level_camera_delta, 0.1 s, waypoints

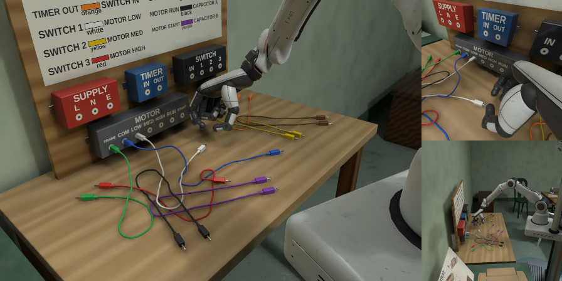R -21 453 887, -22 88 -42, -88 0 47, 10, tips 24 44 154, 25 89 157, 9 62 105, -14 57 94, -31 55 84. Base. Camera 497, -2 48 88, 100 4 0

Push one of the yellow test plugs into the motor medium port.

R486515480500501500500t500500500i500500500m500500500r500500500l501500499 B500500500
